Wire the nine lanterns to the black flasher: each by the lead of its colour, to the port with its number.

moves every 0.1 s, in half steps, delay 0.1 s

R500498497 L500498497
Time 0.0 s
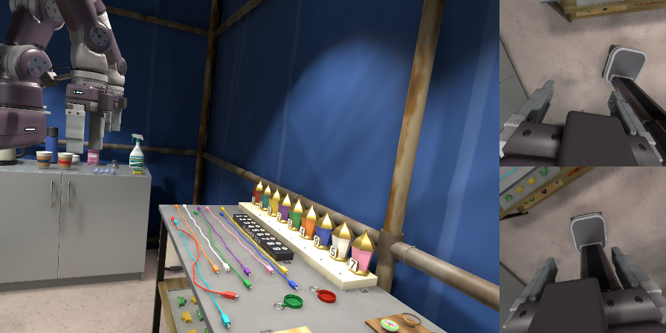C507 R413523414499600499511499401094e387410380 L372518533500600500511500401094e362412485

B503502502
B510507507
B520513514
B530519520
B538525526
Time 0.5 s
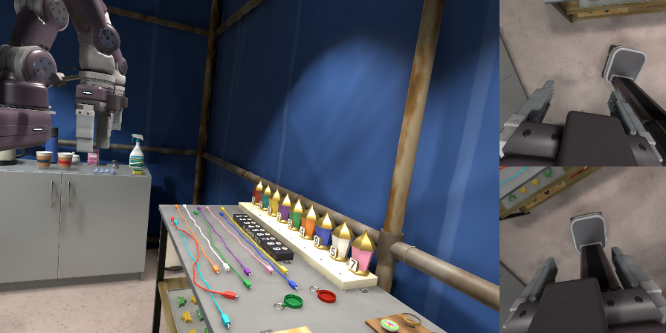C507 R418523422500600500515500401094e395410388 L373518540500600500515500401094e366412492

B544530530
B549533533
R497500500 B552535536
B552536537
B551536535
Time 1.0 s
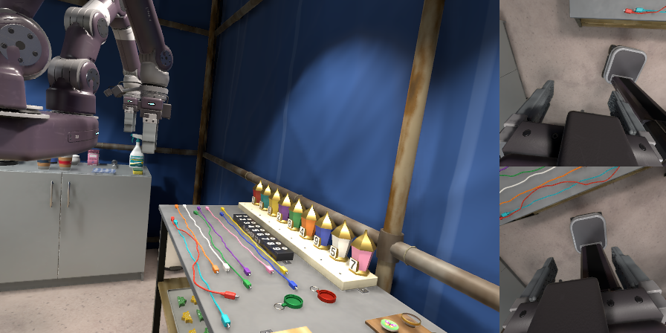C507 R440523455500600499527499404094e420410417 L380518565500600500528500404094e378412516

B548533533
B543529530
B537525526
B529519520
B520513514
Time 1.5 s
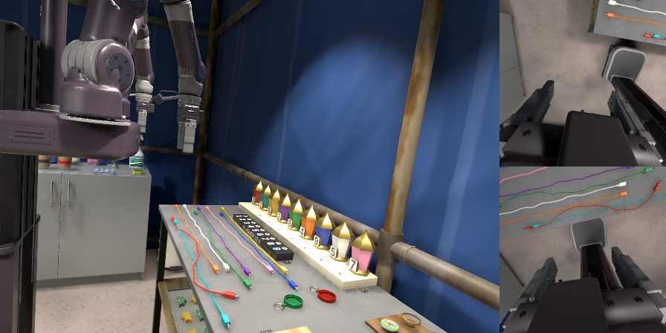C507 R454523483499600499538499407094e437410443 L382519587500600499538499407094e385412537

B510507507
hold
hold
hold
hold
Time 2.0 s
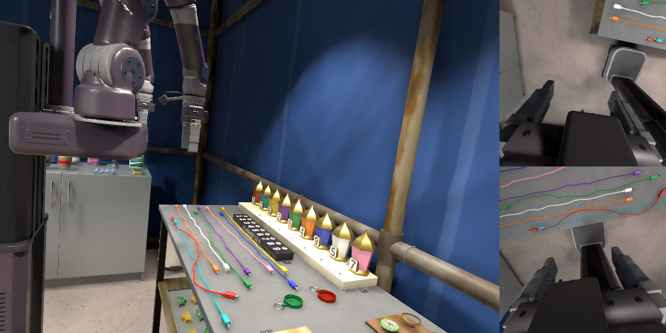C507 R454523485500600499539499408094e439410446 L381518588500600500539500408094e386412539

hold
hold
hold
hold
hold
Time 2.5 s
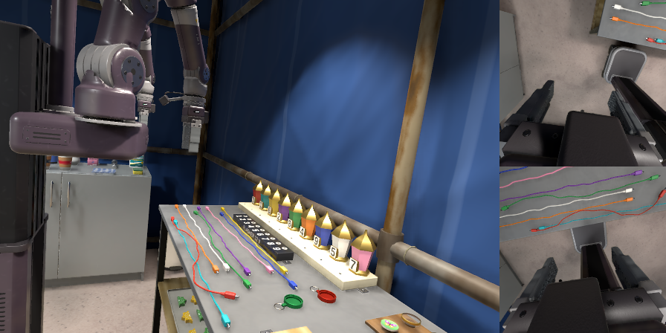C507 R454523486500600499539499408094e439410447 L382518589500600499539500408094e386412540

R500502497 L500502497
R500512500e499514502 L501512498e499514502
R500526500e500528500 L500524500e500528500
R500536497e500538500 L500536497e500538500
R501544496e502542504 L500544497e499542504
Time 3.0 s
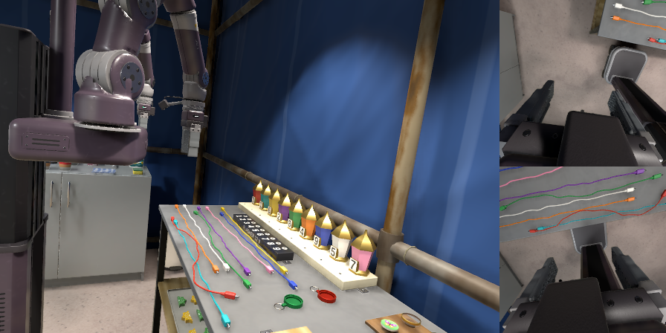C507 R454529486500600499539499408094e439416447 L382524589500600499539499408094e386417540

R501548496e502544507 L500548497e499544507
R500544497e502542504 L500542497e499542504
R498538499e499540502 L500536497e500540500
R500538497e500540500 L500536497e500540500
R500538497e500540500 L500538497e499542502
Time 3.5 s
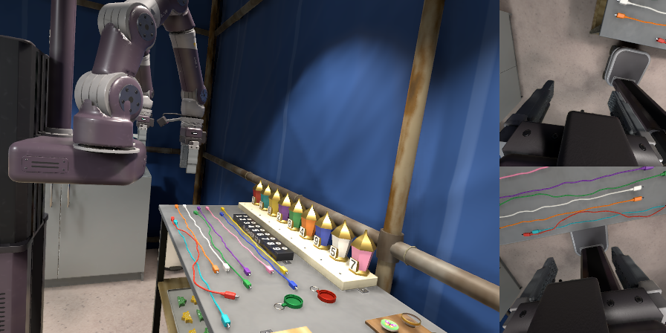C507 R454541486500600499539499408094e440427448 L382537589500600499539500408094e386429541

R501538498e500540500 L500538497e499542502
R501538498e500540500 L501538498e500540500
R500538497e500540500 L501536498e500540500
R500538497e500540500 L500536497e500540500
R500538497e500540500 L500536497e500540500
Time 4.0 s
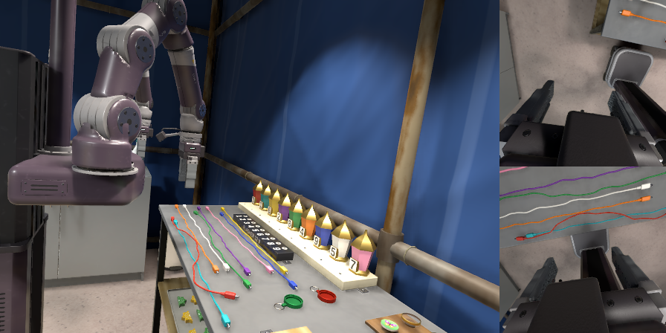C507 R454552486500600499539499408094e440439448 L382548589500600499539499408094e386440541

R500538497e500540500 L500538497e499540502
R500536497e500540500 L500536497e499540502
R500530500e498536496 L500528497e500536497
R501518498e496528492 L501516498e501528493
R500506497
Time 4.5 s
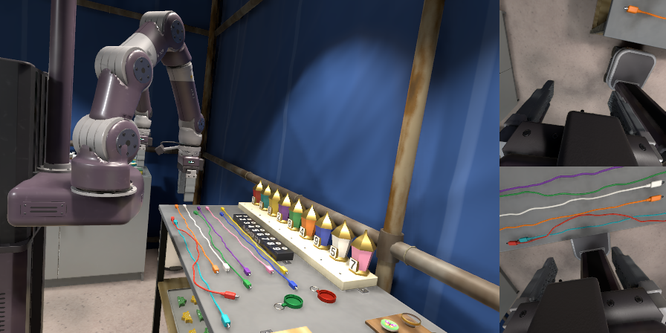C507 R455561486500600499539499408094e439449447 L382557589500600500539500408094e386450540

L500500497
hold
hold
hold
R511502493496484499460 L520502498495516506460
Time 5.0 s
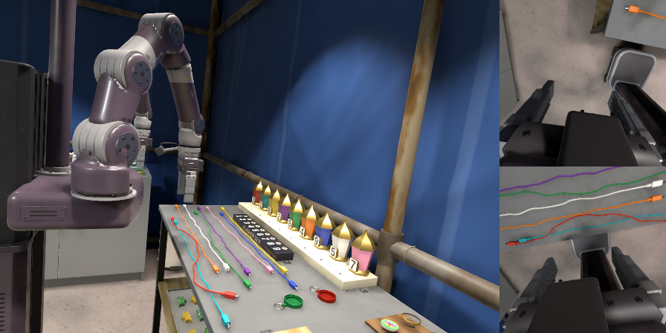C507 R454561486500600499539499408094e439449447 L382557589500600499539500408094e386450540

R527504488490464497460 L545508498492534514460
R549510483481450495460 L574514497489546520460
R567514477477442494474 L595520496488554521469
R578518472475442496500 L607522498491556521500
R582518471477444497500 L608522496495554519500
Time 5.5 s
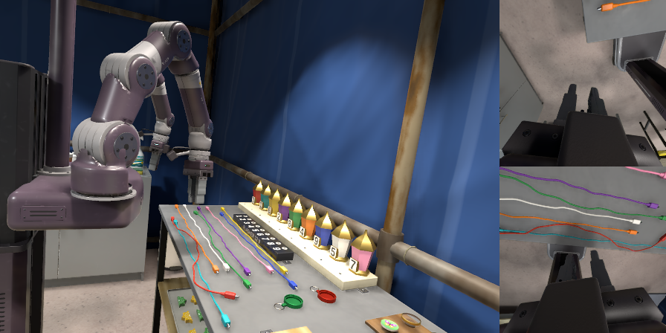C507 R469564481506598483576484436027e446453452 L403561589480598494496493400023e401455545

R584518467477444497500 L606522495499552517500
R584520467476446499500 L605524496503552515500
R584522467476450499500 L606524495506550512500
R587522467476450499500 L608526496510550510500
R587522467476450501500 L608528496513548510500
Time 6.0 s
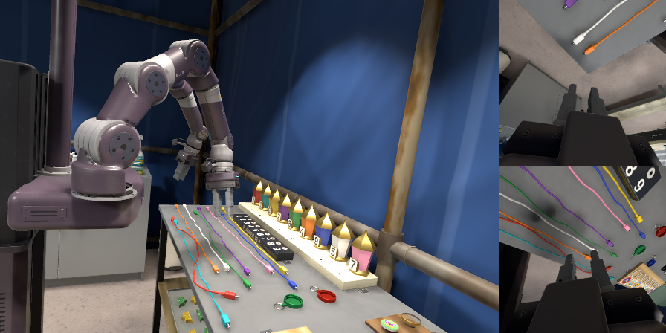C507 R492571473518593468596476486027e457462457 L432568588466593511450492414023e423463544

R587524467478452503500 L608528496514548508500
R586526466475452503500 L608528496514548508500
R584526467473450504500 L608530496515546507500
R583528469475450506500 L607534498516544505500
R580532469474452507500 L604536498519542505500
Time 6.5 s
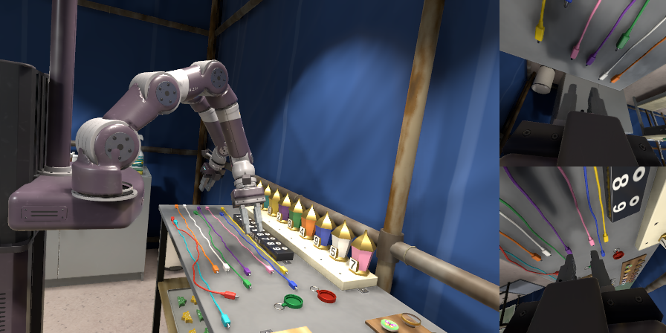C507 R516578465530586458592486536027e470473459 L462577587468587538418495443023e442476537

R575536473474456507500 L598540499519538502500
R565538475477464507500 L587542497517532501500
R545536482485478503500 L558538498513520500500
R526532490493492502500 L532532498507508498500
R509518495 L513518500
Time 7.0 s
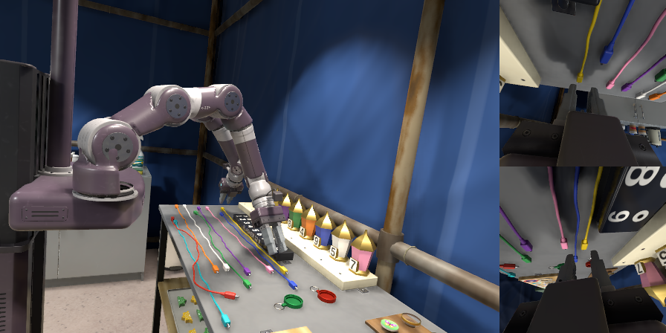C507 R531589459535580452580501560027e480486460 L482588587477580556407499463023e454490533

L503506500
hold
hold
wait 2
L498496499
L497494498
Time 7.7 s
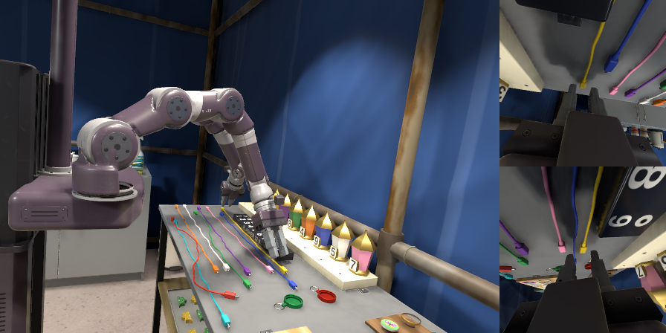C507 R532589459536580452580500560027e480487460 L483589587478580556407500463023e454491533

L497496498
hold
R498498499
hold
L496502505503500502500
L490512515509500505500
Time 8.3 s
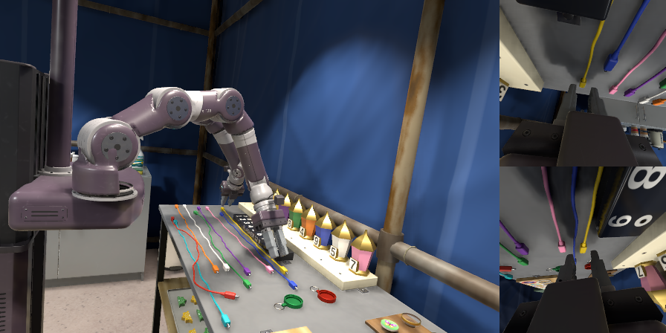C507 R532589459536580452580500560027e480487460 L482589587478580556407500463023e454492533

R502502494497500498500 L487518523513500506500
R509510489492498494500 L487520526516500505500
R514518486487498490500 L489520520513500506500
R512520484487498490500 L493520512508500503500
R510520487491498493500 L495516506504500501500
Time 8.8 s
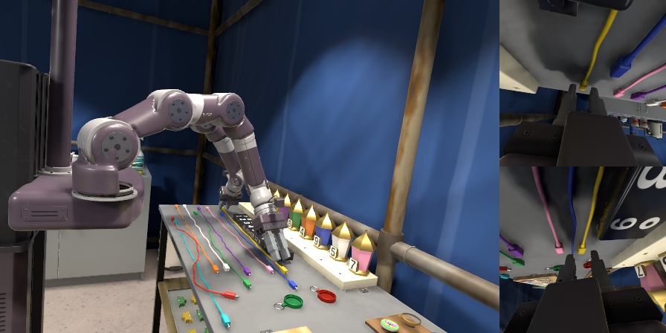C507 R534592457540575447580500561027e481493462 L480595593474572564407499463023e456500534

R506518489492500494500 L497510500
R503514492 L497506498
R501510496
R500508497
R500508497
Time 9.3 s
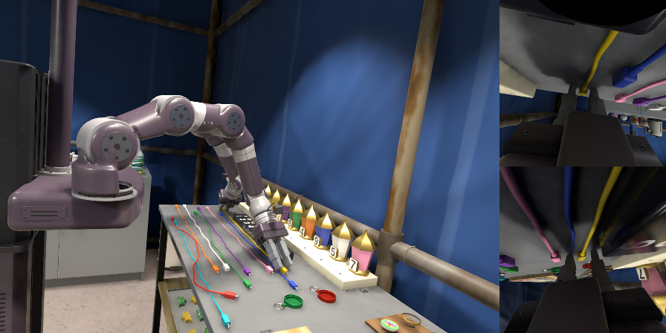C507 R535596456543571443579501561027e482497463 L480597594474571566407500463023e456502535

L500504497500500500477
hold
hold
hold
R500508497502500501472
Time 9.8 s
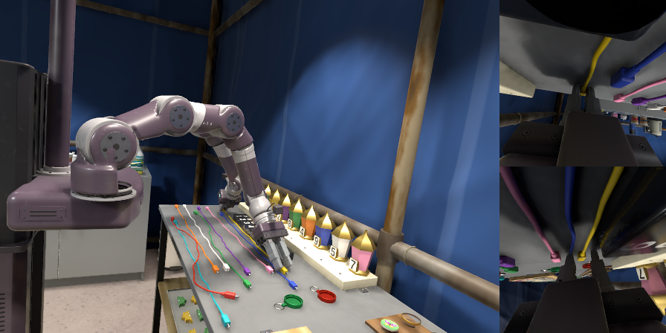C507 R535596456543570443579501561027e482497463 L479597593473570566407500463012e456502534

R498508496
R498506499
R498508499
hold
hold
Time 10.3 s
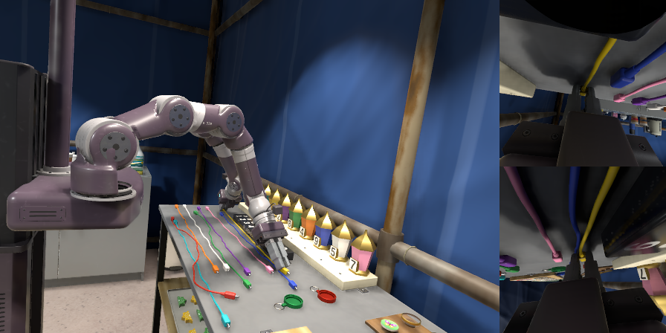C507 R535596455543570443579501561011e482497463 L479597593473570566407499463012e456503534

hold
hold
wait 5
R498486506513502503500 L505482497492500491500
R497464513526504506500 L511460493483496479500
R494442518543516506500 L513442490476484466500
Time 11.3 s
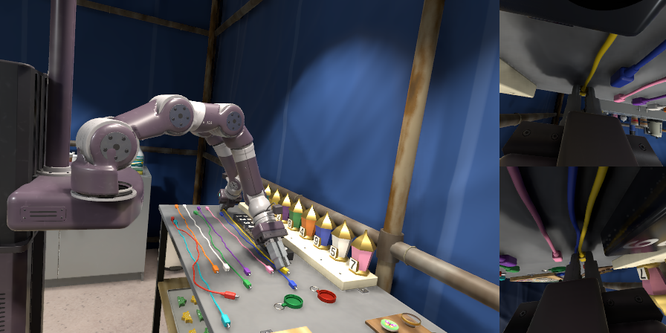C507 R535594456541574447580498560011e481491460 L481594593477574563407502463012e454496535

R490432523558528508500 L514434486470472454500
R489438530559534509500 L519438482470466451500
R493448538557536509500 L526448480470464454500
R494462546555536508500 L536462477470464454500
R491474554555534508500 L541472474470466454500
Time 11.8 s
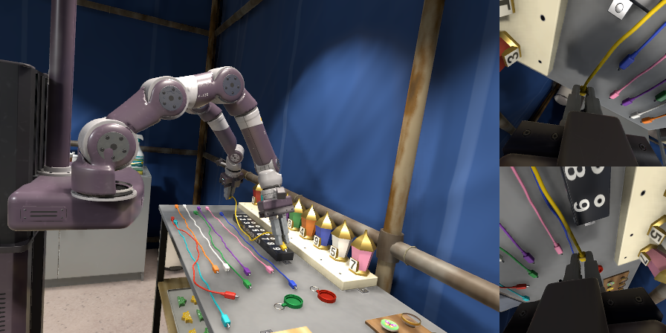C507 R533579465526595482593480529011e479472448 L487579589498593537428525435012e444478538

R490482558555532508500 L542480472469468455500
R488488557552532508500 L544486471471468456500
R488492557549532509500 L545488469471468456500
R488494557548530507500 L545490469471468459500
R490492558545530505500 L545492469473468460500
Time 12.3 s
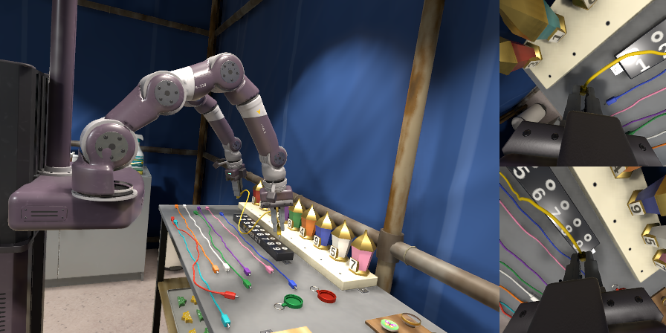C507 R530576481520596521598482489011e478468444 L499575581529595515464525410012e440475540

R491490557542530505500 L546492468473470460500
R490490558542528505500 L546490468474470462500
R490490558539528503500 L548488469477470464500
R490492561536526500500 L549490467480474467500
R489494563534522499500 L549494467482476468500
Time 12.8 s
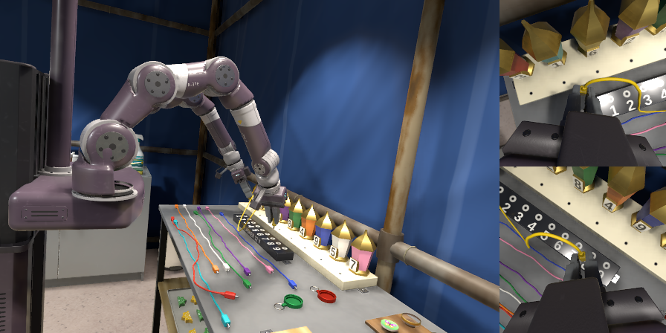C507 R528574497527583548590495457011e473474444 L511574573556583507499509400012e439478538

R488502560528516497500e471548508 L548506469487482474500e500522490
R488514554521510493500 L542518472493488479500
R493526535512504494500 L526528483498492486500
R497526513507502495500 L509528492
R497518500 L501518496
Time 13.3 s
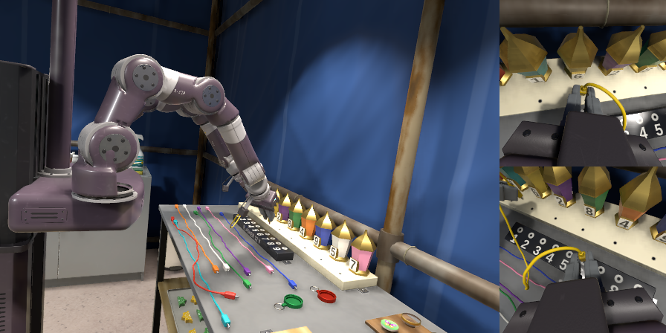C507 R526578511536572559585501447011e467487446 L521579567569572509513500401012e441488535

L498504496501500498500
hold
hold
hold
hold
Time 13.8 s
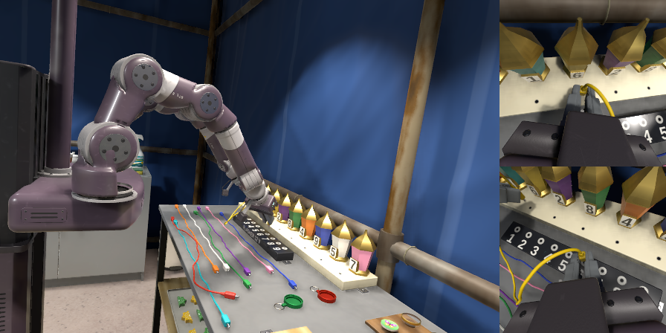C507 R525579511537571560585501447011e467488445 L521580567569572510513501401012e441489535

L498498499
L498498499
hold
hold
hold
R497508498 L497506500
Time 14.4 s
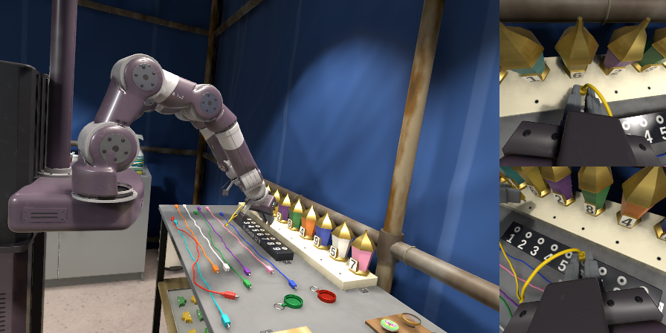C507 R525580511537571560585501447011e467488445 L521580567569572510513501401012e441489535

R496514499 L497516500
R496510499 L494518501
R498504499499502502500 L494516501
R497508498 L496512499
R497516498 L498508499
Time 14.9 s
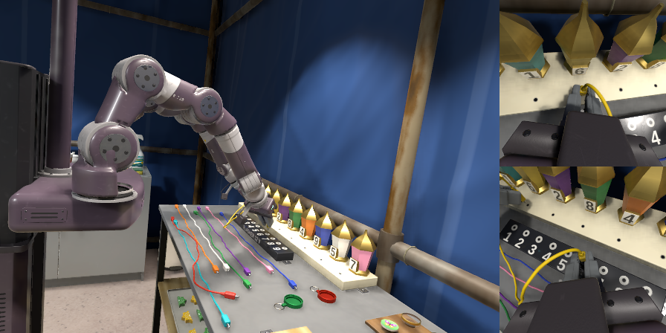C507 R525583511536572559584501447011e467490446 L521585568569572510513501401012e441493535

R497518498 L500508497
R500518497 L500510497
R498520496 L498514499
R498522496 L497522498
R498534499 L498534499500498503500
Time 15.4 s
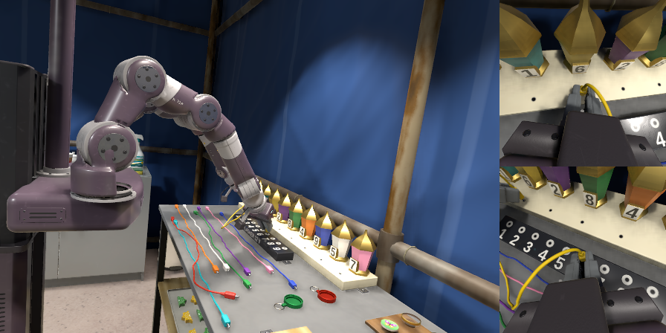C507 R525586510537571560585501447011e467495446 L520587567570571510513501401012e442496536

R498544499e511524509 L501540498
R500536500 L501534498
R500530500 L500528500
R500518500 L500516500
R500504500 L501504498
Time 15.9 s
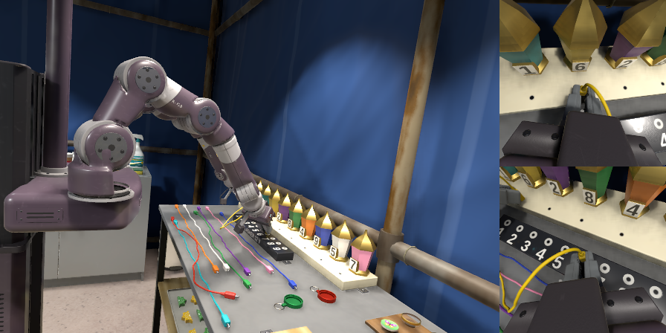C507 R525588510537570561585501447011e468496446 L520589567570570511514501401012e441497535

R500502500 L501502498
hold
hold
R500516500 L500514500
R500528500 L500528500
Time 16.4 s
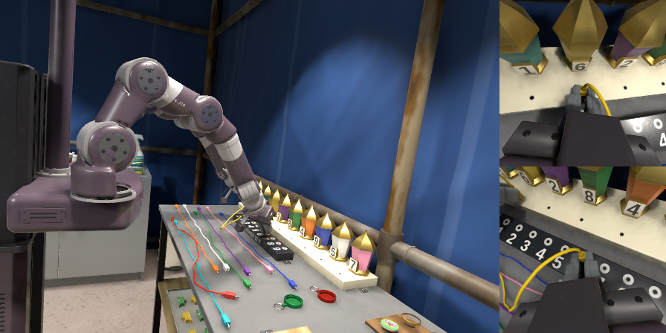C507 R525588510537571560585501447011e468495447 L520589567569571511514501401012e442497535

R500536500 L500536500
R500542500 L500542500
R500544500
R500540500 L501540498
R500524500 L501522498e498504496
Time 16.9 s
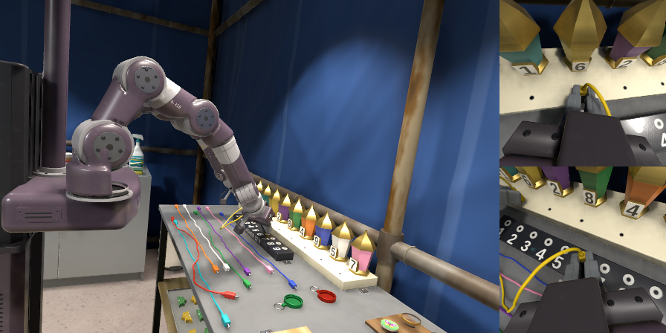C507 R525588510538569562585501447011e468498446 L520589567571569511514502401012e441499536

R500506500e503496505 L501506498e497490495
R500502500 L500502500e501490498
Le502500501
hold
hold
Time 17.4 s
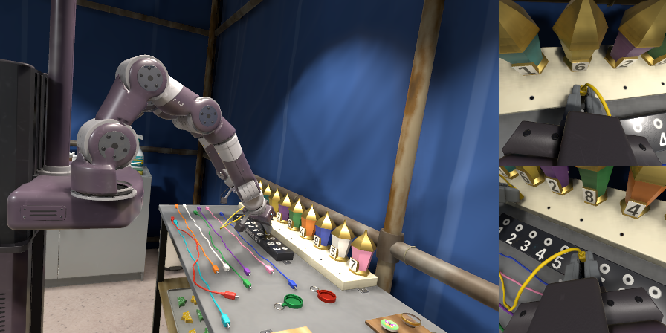C507 R525588510537571560585501447011e467496446 L521589568569572510513501401012e441497535

R500502500499500502512 L500502500500500500511
hold
hold
hold
hold
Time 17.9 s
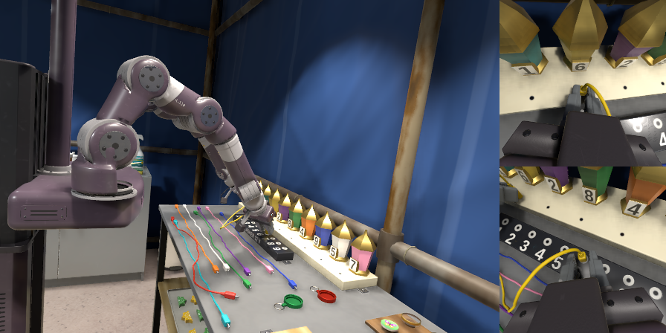C507 R525588511536572559585501447023e468495446 L521589568569572510513501401023e441497535

hold
R495484493 L494482495
R492458488503498500500 L487454494498500499500
R488434483507494501500 L479428494497506498500
R486418479512488504500 L475412493495514496500
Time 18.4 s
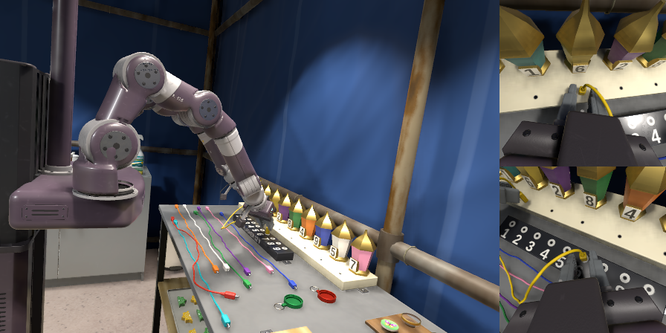C507 R524580509535571562586503448023e466488443 L518580567570571508512500401023e438490534

R486416476512480507500 L470410496497522498500
R487426472508472509500 L463420499500528503500
R484442462500470510500 L449440503504532514500
R478462447488472511500 L435464507510530523500
R476480437478474511500 L426484510512528530500
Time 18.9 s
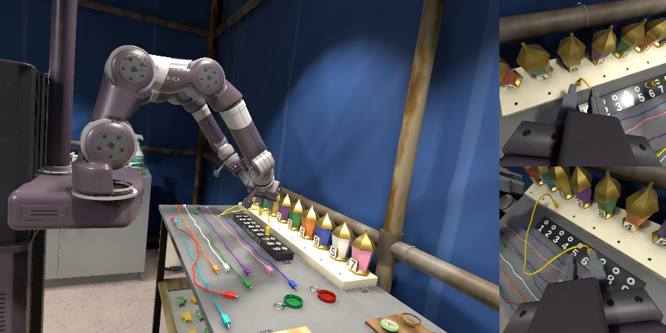C507 R520562499514571569595511469023e468472435 L507562568564576493487502401023e430472537

R477494433471476510500 L423498513517526536500
R478504431465478508500 L424508516522524540500
R479510430461478505500 L425508514523524541500
R479510430455478502500 L425510514525524545500
R478512431452480500500 L425512514528522548500
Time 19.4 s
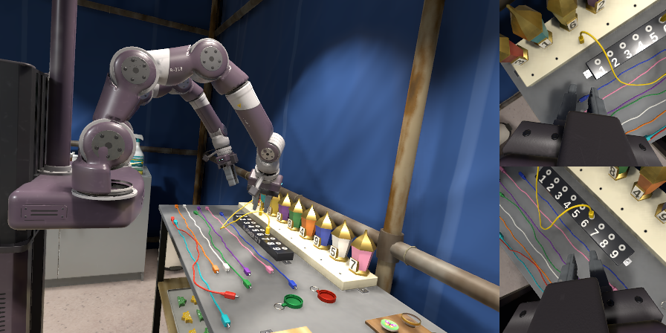C507 R514563483498588547598510485023e469465433 L488563572536593497464511407023e428465537

R478520434448480497500 L426516516531522550500
R481528437447478496500 L429524515531522550500
R483538444445478495500 L435536515534524550500
R486546450443476491500 L443546514536528549500
R486554456444472487500 L450552511536532549500
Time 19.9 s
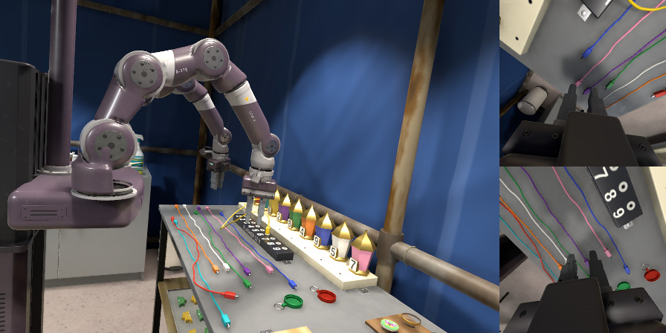C507 R509572465498600494600503505023e469465441 L468572576490596526435513425023e434467532

R487558459446468485500 L454556510537536547500
R489556463447468486500 L458554508535536543500
R489552466448468485500 L461550507531536538500
R491542473454472487500 L468542505526532531500
R492530481467478490500 L478530503518526522500
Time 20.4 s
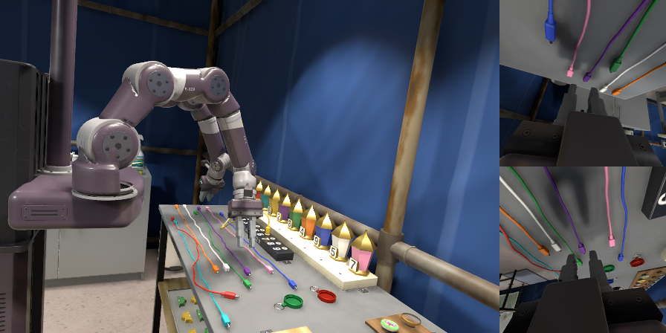C507 R506586455518585451594500533023e469479456 L458586579471576558412502453023e444482528

R494518488479486494500 L486518502512516514500
R498506493491494495500
hold
R497500498500500500500 L498498499
hold
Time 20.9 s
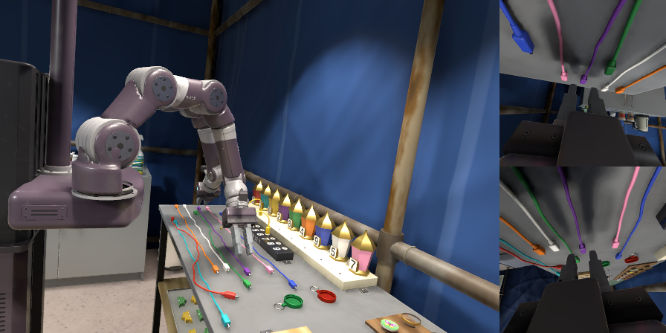C507 R506589454524579444592500539023e468483460 L456589579471571564409499460023e445485528

R502502491496500499500 L495504503500502500500
R505510478490500497500 L490512513
R505514471487502494500 L488518518500504500500
R508514471488502493500 L488520518
R507514475489500494500 L488520516501504498500
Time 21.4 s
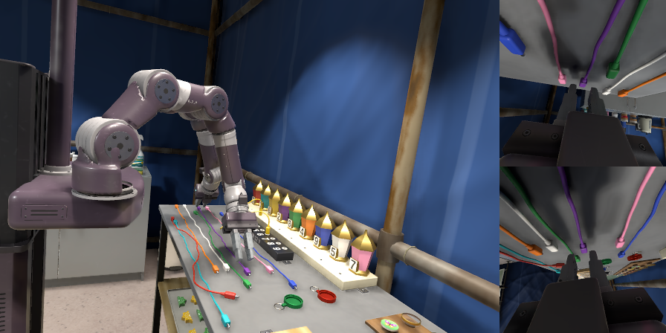C507 R507591448526573437592500538023e470488461 L454593583472571564408498462023e445488531

R504514482492500497500 L493518509
R500512490 L495514503
R499510494498500499500 L497510500
Re512504514 L498504499
hold
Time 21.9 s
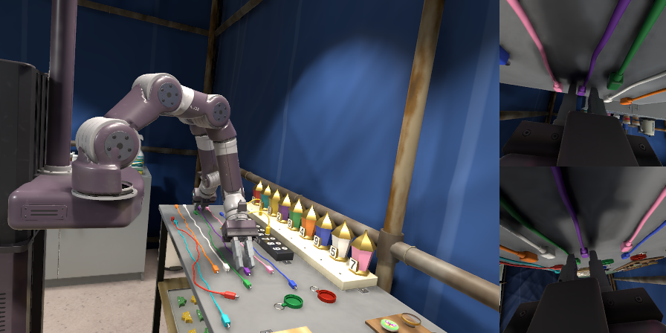C507 R508595446527570434592500538023e472492462 L453596585473571565407499463022e445492532

R500500500500500500477 L500502500500500500478
R503500500
R504500501
L498502499
hold
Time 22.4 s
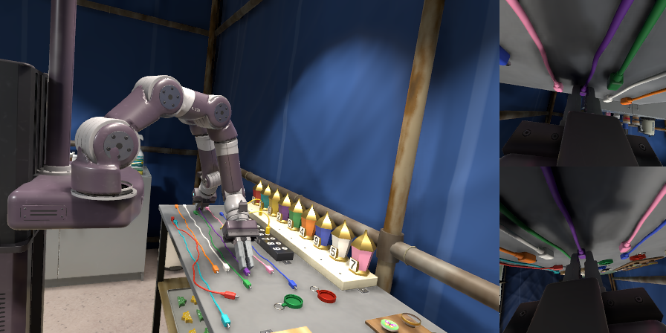C507 R509595446527570434592501538011e472492462 L453596585473571565407499463011e445492532

hold
R503474510512504497500 L504476495499494494500
R504446521525510494500 L510446490499484489500
R502420530536520493500 L514420486495472483500
R504406537545530492500 L515410484490462474500
R509404550549534493500 L521410483483458466500
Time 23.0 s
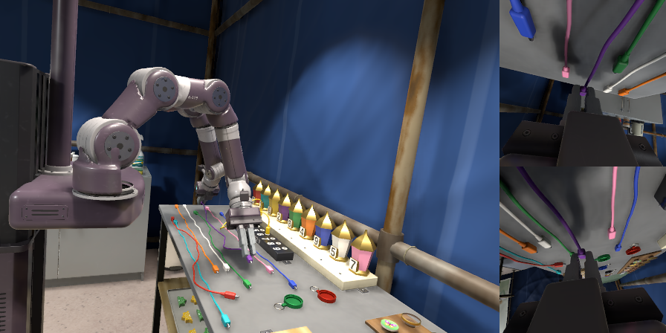C507 R510582452524582448596489527011e468474454 L455584583472576559414508449011e441478530

R512416566549532493500 L528420481477458464500
R517440585549526496500 L540436473473464460500
R520464600550522499500 L550450466469470455500
R524478608548520500500 L559466460466476453500
R523486613547518502500 L564478458464478451500
